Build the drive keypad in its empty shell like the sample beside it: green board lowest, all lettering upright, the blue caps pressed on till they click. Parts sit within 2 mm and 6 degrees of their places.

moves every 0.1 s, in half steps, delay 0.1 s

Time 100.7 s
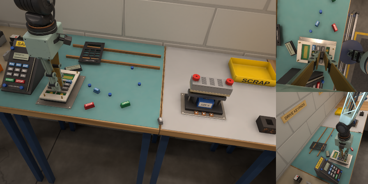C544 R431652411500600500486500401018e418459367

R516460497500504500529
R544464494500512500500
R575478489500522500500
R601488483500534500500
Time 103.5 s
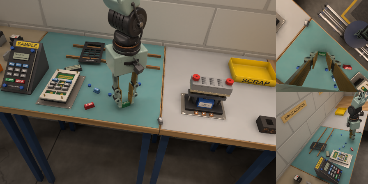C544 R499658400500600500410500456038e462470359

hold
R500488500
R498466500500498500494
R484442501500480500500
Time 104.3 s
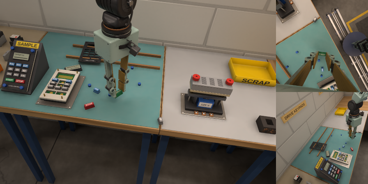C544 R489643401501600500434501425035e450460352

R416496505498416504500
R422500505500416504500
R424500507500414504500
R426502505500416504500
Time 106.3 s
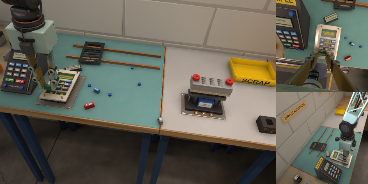C544 R425646406500600500599500486035e413453359

R500532500
R500522500
R500512500
hold
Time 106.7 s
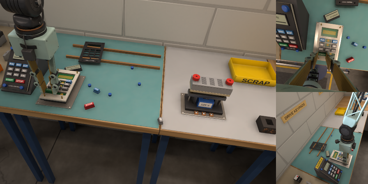C544 R425651405500600500599500486035e414456365

hold
hold
R500500500500500500510
R500500500500500500506
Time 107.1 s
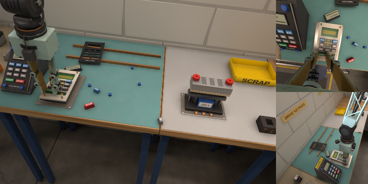C544 R425652405500600500599500486035e414457365

hold
hold
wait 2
R500490500
R500470500
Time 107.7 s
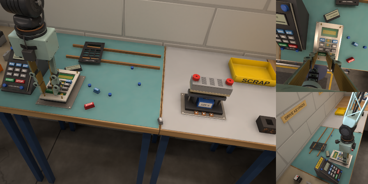C544 R425652405500600500599500486041e414457365

R521460506500490500486
R556466515500470500500
R580480523498452500500
R587492524498440500500
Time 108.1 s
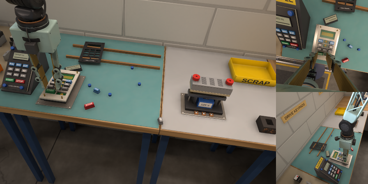C544 R428645406500600501600500492040e415453359

R587500524500434498500
R586502522502432498500
R582502521502430498500
R585512525502430496500
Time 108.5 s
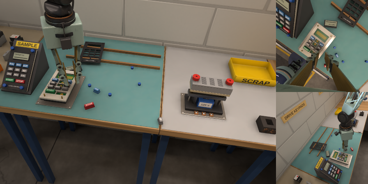C544 R448643412498600500591501542027e426456359

R589530524500430496500
R578542521500438496500
R549548514502460496500
R518540504502480496500
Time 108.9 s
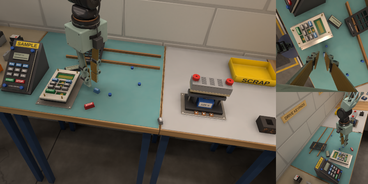C544 R466649417498600499559502581027e438463365

R504522502
hold
R500498498502500498500
hold
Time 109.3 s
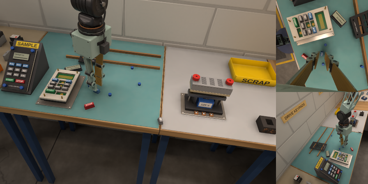C544 R469654418499600500551501586027e441466368

hold
R500512500
R500522500
R500526500
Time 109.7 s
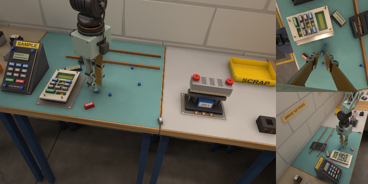C544 R469655417500600500551500586027e441466369

R500518500500500500481
R500510500
R500504500
hold
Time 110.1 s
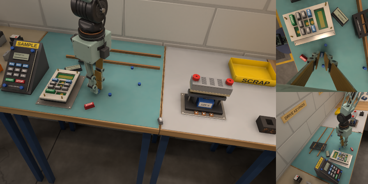C544 R469659418500600500551500586014e443469371

R500496500
R500476500500504500500
R498456500500512500500
R490448501500538500500
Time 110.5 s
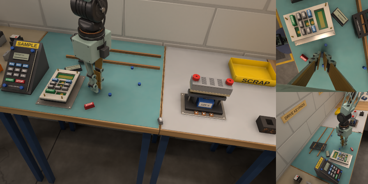C544 R469657417500600500552500585012e442468370

R480452502500564500500
R474462504498576500500
R472470504498576500500
R470480505500574502500
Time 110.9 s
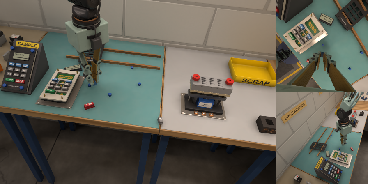C544 R465647418500600500582499557012e436461364

R468486503500574502500
R470490503500574502500
R470494505500574500500
R468496505500574500500
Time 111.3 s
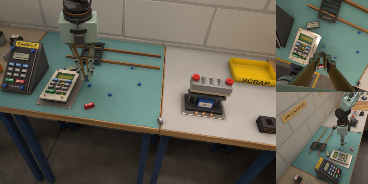C544 R459643419500600500599499512012e431459362

R468498503500574502500
R470498503500574502500
R468498503500576502500
R468500505500576502500
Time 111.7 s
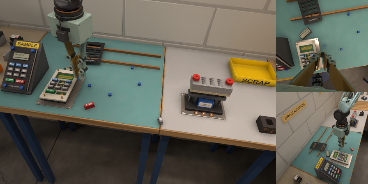C544 R452642420501600500587499451012e426458362

R466500505500574502500
R466502505500574502500
R464502503500574502500
R460504504500574502500
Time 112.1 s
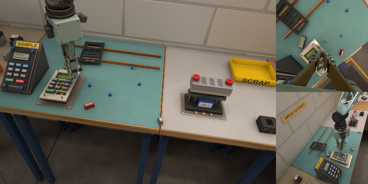C544 R445643420500600500547500412012e422457363

R458504506500572502500
R458510506500560500500
R462516503500542502500
R472516502500524502500
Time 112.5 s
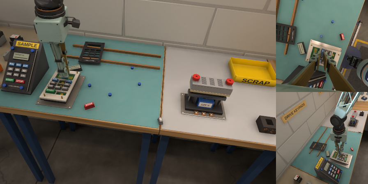C544 R436644422501600500497500400012e418457365

R488508501500510502500
hold
hold
hold
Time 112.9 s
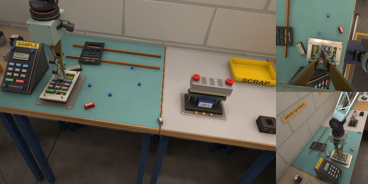C544 R432646422500600500486500401012e416458367

R500502500
R500514500
R500528500
R500530500
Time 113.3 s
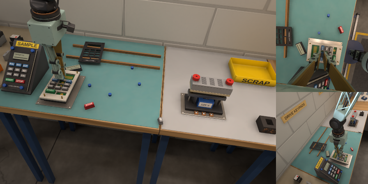C544 R432647422500600500486500401012e417459368

R500522500
R500512500
hold
hold
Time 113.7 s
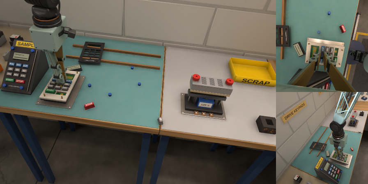C544 R433652422500600500486500401012e418462372

R500500500500500500510
R500500500500500500506
hold
hold
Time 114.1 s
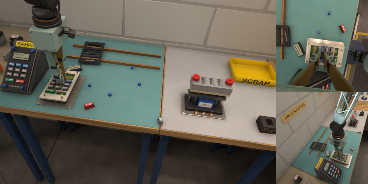C544 R433652422500600500486500401016e418462372

R500498500
R500482500
R500466504500504500540
R504460526500518500540
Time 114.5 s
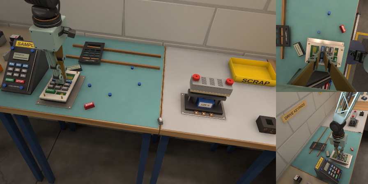C544 R433651422500600500486500401018e417461371

R509470551500534500540
R510484569500554500540
R511494577500570500540
R511502581500576500534
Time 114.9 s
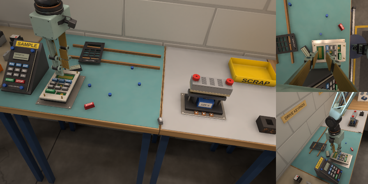C544 R434644431500600500463500407045e417460370

R511512577500576500500
R508528570502572500500
R507546560504564498500
R505548538504544498500
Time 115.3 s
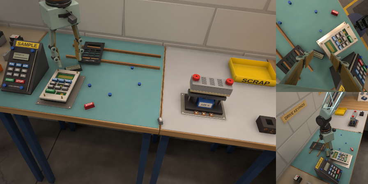C544 R436646448499600498419498442079e418468380

R501540516504524500500
R500522504506510499500
hold
hold
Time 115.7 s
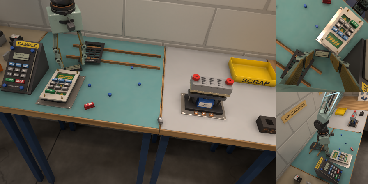C544 R437655453500600499407499462079e420474387

hold
R500512498
R500520498
R500524500
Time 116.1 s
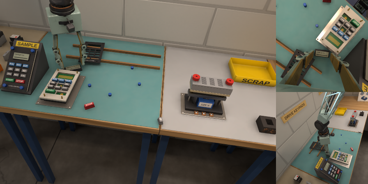C544 R437655453500600500408500462079e420474387

R500518500500500500483
hold
R500502500
hold
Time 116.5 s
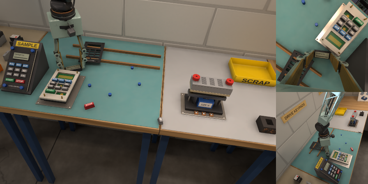C544 R437659453500600500408500462070e420476389

R500496500
R500478500500498500500
R500460500500490500494
R500454496500462500500
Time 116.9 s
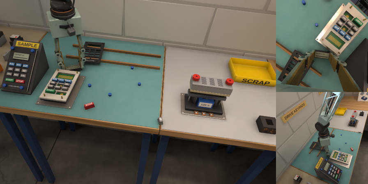C544 R437657453500600500408500461067e420475388

R497460492498434500500
R497466490498420500500
R499472488498418500500
R499478486500418500500
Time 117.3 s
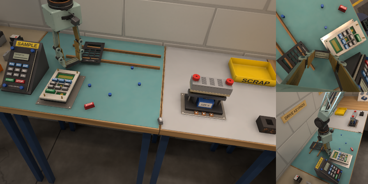C544 R437649452500600500426500432067e418470382

R498480482500418500500
R498484480498420500500
R496488480498420500500
R496492478498418500500
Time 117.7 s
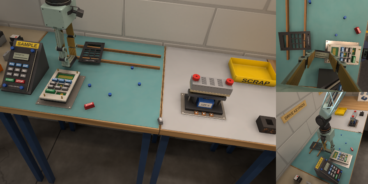C544 R436644448500600500487500401067e417466378

R496494476500418500500
R498498476498420500500
R498498474498418500500
R496500474498418500500
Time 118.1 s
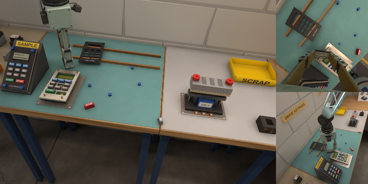C544 R436643443500600500547500412067e417464375

R496500472498418500500
R495504470498418500500
R497506468500422500500
R495514468500440500500
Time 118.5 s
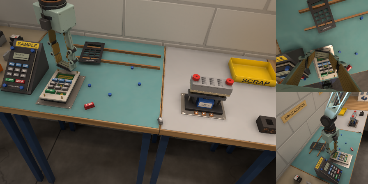C544 R435643437500600500589500455067e416462372

R496518474498464500500
R499514486498484500500
hold
R500500498
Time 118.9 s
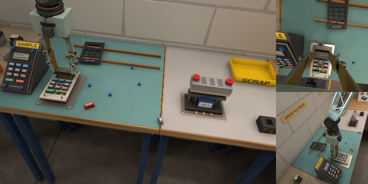C544 R434646432500600500599500485067e417461372

R500500500500500500500
hold
R500502500
R500514500500498500500
R500526500
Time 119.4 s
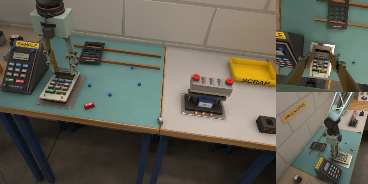C544 R434646431500600500599500486067e417461372

R500530500
R500524500
hold
R500504500
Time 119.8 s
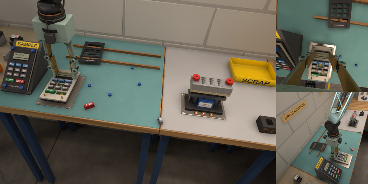C544 R434652431500600500599500486067e418465376

hold
hold
R500500500500500500510
R500500500500500500506
hold
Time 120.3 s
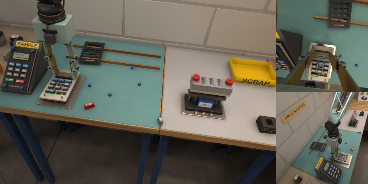C544 R434652431500600500599500486067e418465376

hold
R500498500
R500480498
R503462494500498500474
